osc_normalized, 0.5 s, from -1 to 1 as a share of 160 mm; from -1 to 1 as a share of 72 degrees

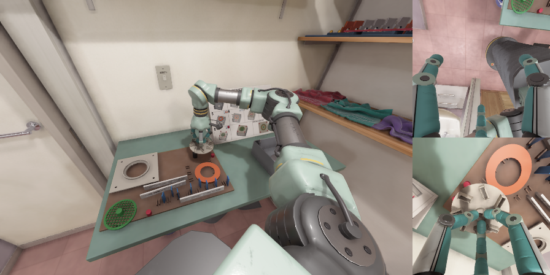R 497 -393 118, 1 0 -100, 19 98 0, 12, tips 0 -14 145, 13 6 146, -12 7 145. L 319 265 347, 0 0 -100, 22 -98 0, 142, tips 0 82 147, 71 -41 147, -71 -41 147. Base. Head -42 36. Camera 91 -59 528, 60 -54 -59, -67 -74 0

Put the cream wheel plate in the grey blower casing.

[-0.515, -0.539, 0.097, -0.005, -0.002, -0.133, 0.85, 0.000, 0.000, 0.000, 0.000, 0.000, 0.000, 0.000, 0.000, 0.000, 0.000, -0.002, 0.000, 0.000, 0.000, 0.000, -1.00, 0.000, 0.000, 0.000, 0.000, 0.000, 0.000, 0.000, 0.000, 0.000, 0.000, 0.000, 0.000, 0.000, 0.000]
